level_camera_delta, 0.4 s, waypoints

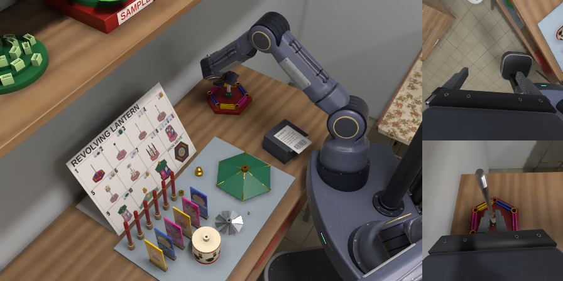R 84 1149 1305, 32 74 59, 88 0 -48, 12. L 199 883 221, 0 100 0, -15 0 99, 110. Base. Camera 1257, 1 76 65, 100 -1 0

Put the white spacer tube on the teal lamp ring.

R500510500500500500515 L500500500500500500500 B500500500
